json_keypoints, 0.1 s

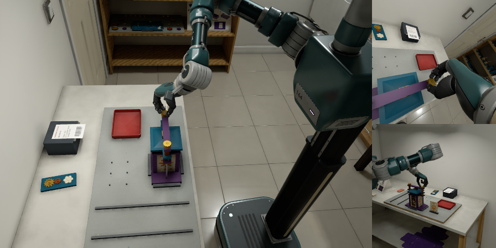R 497 -167 235, 0 1 -100, 66 -76 -1, 16, tips 21 32 123, 24 63 125, 5 63 125, -10 40 59, -21 40 53. Base. Camera 609 552 916, -18 -68 -71, -98 20 6
{"arm": {"points": [497.4, -167.8, 354.6, 485.3, -153.1, 234.7, 508.7, -180.1, 234.4], "thumb": [20.7, 32.2, 123.4], "index": [23.7, 63.4, 125.3], "middle": [5.4, 62.6, 124.8], "ring": [-9.6, 40.0, 58.7], "little": [-21.3, 39.8, 53.2]}, "base": [0.0, 0.0, 0.000]}

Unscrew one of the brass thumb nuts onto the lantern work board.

{"arm": {"points": [497.2, -168.5, 353.0, 486.4, -162.3, 233.2, 506.1, -170.4, 232.9], "thumb": [15.7, 57.2, 112.4], "index": [21.2, 47.6, 119.4], "middle": [5.5, 48.3, 118.2], "ring": [-9.7, 40.8, 57.4], "little": [-21.2, 40.5, 52.6]}}
